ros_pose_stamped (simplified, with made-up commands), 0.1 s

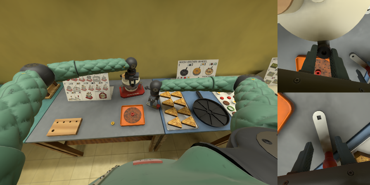R 584 -262 59, 0 0 -100, 71 -71 0, 45. L 740 -115 173, 0 0 -100, -33 -95 0, 26. Base. Head -14 47. Camera 140 -23 738, 65 -16 -74, -24 -97 0
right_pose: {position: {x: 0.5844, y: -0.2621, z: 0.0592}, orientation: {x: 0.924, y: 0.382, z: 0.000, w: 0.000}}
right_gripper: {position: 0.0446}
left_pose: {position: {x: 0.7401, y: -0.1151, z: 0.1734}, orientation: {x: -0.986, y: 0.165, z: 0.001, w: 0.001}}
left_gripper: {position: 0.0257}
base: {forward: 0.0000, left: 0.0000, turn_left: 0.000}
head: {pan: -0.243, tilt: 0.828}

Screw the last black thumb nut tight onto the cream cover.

right_pose: {position: {x: 0.5847, y: -0.2624, z: 0.0589}, orientation: {x: 0.924, y: 0.382, z: 0.000, w: 0.000}}
left_pose: {position: {x: 0.7417, y: -0.1141, z: 0.1709}, orientation: {x: -0.920, y: 0.391, z: 0.002, w: 0.001}}
left_gripper: {position: 0.0407}
